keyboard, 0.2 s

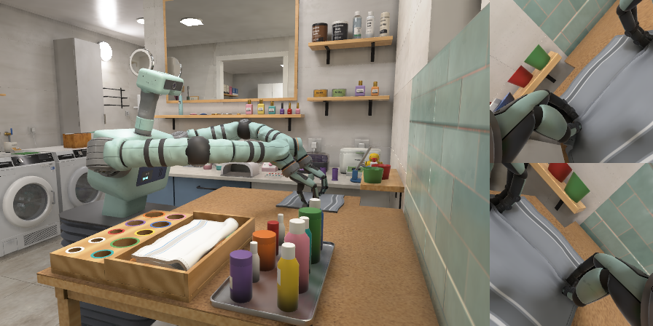R 212 294 1115, 2 100 0, 92 -2 -39, 2, tips 12 34 102, 14 50 104, 4 48 104. L 280 294 1277, 1 100 -1, -92 1 38, 2, tips 14 -35 102, 18 -49 104, 4 -49 104. Base. Camera 307, 0 14 99, 100 0 0

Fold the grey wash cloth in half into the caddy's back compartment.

R> x2 thumb 0 1 -1 index 0 -1 -1 L> x2 thumb 0 -1 -1 index 0 1 0 middle 0 1 0
